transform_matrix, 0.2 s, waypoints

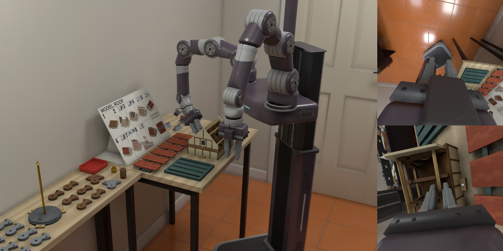R 243 -289 74, -16 73 -67, 52 -51 -69, 18. L 331 345 259, -3 -2 -100, 68 -73 -1, 28. Base. Camera 916 1660 948, -28 -88 -37, -95 30 0
right matrix: 0.841 0.516 -0.164 0.243 0.457 -0.513 0.727 -0.289 0.291 -0.686 -0.667 0.074; gripper: 0.018
left matrix: 0.729 0.684 -0.030 0.331 0.684 -0.729 -0.017 0.345 -0.033 -0.008 -0.999 0.259; gripper: 0.028
base: 0.000 0.000 0.000

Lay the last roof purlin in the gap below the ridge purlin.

right matrix: 0.821 0.561 -0.101 0.240 0.468 -0.562 0.682 -0.331 0.326 -0.607 -0.725 0.104; gripper: 0.017
left matrix: 0.732 0.681 -0.029 0.331 0.681 -0.733 -0.015 0.345 -0.032 -0.009 -0.999 0.259
base: 0.000 0.000 0.001
